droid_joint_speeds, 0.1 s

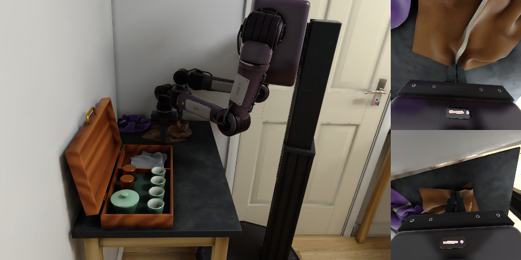R joints 0 0 -11 99 3 -98 85, 447 -155 40, 0 0 -100, -97 -23 0, 2. L joints 7 -3 -29 87 14 -94 -54, 447 40 17, 0 0 -100, -94 -34 0, 3. Torso joints 835. Base. Camera -9 1132 600, 25 -87 -41, -95 -30 6

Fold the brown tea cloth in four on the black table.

[0.07, 0.02, -0.07, 0.07, 0.15, -0.14, 0.23, 1.00, -0.01, 0.04, 0.04, 0.26, -0.23, -0.23, -0.29, 0.95, 0.000, 0.000, 0.000, 0.00]
